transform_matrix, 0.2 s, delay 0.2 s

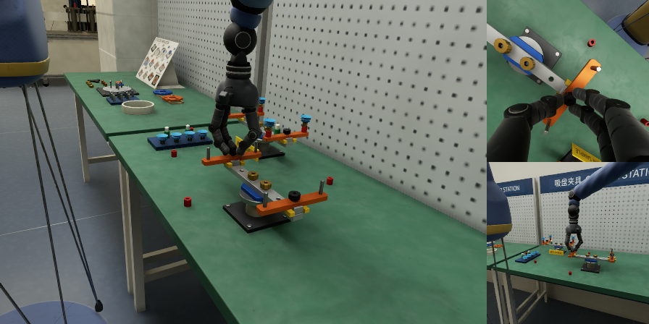R 566 -282 131, 1 0 -100, -58 82 0, 9, tips 0 -17 176, 15 17 178, -15 12 177. Base. Camera 152 -1046 446, 46 80 -38, 88 -48 6
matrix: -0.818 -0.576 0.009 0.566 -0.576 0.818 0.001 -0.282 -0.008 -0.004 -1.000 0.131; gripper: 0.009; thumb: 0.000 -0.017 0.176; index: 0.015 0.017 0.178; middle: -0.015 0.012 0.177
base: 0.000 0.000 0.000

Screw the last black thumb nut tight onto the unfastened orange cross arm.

matrix: -0.989 0.150 0.007 0.562 0.150 0.989 -0.004 -0.284 -0.008 -0.003 -1.000 0.131; gripper: 0.000; thumb: 0.000 0.001 0.169; index: 0.015 0.002 0.172; middle: -0.015 0.002 0.173
